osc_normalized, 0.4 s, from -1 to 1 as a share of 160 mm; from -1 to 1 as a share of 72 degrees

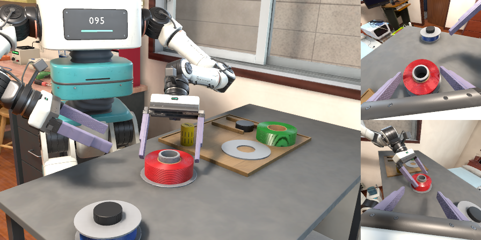R 559 -81 115, 13 86 -50, 99 -15 0, 109. L 580 79 53, 64 -35 -68, -48 -88 0, 128. Base. Camera 1381 -262 443, -86 40 -32, 41 91 4

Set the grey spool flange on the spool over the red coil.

[0.000, 0.000, 0.000, 0.000, 0.000, 0.000, -0.70, -0.181, 0.330, 0.266, -0.002, -0.010, 0.049, -0.37, 0.000, 0.000, 0.000]
